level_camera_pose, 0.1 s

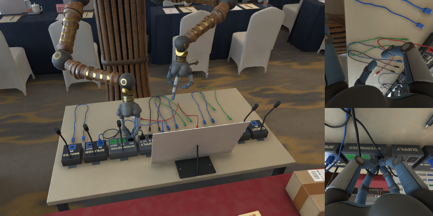R -166 891 960, 3 91 -42, 83 -26 -50, 6, tips 0 -12 176, 11 -1 175, 1 13 176, -14 -1 177. L 106 801 1285, 0 100 0, 95 0 -32, 24, tips 0 22 163, 146 0 157, 0 -22 163, -146 0 158. Base. Camera 965, 0 60 80, 100 0 0
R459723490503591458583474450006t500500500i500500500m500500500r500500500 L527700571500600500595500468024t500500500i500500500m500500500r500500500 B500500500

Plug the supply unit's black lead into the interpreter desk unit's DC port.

R459724490504591459583474450021t500490502i511501503m499509502r493501501 Lt500499500
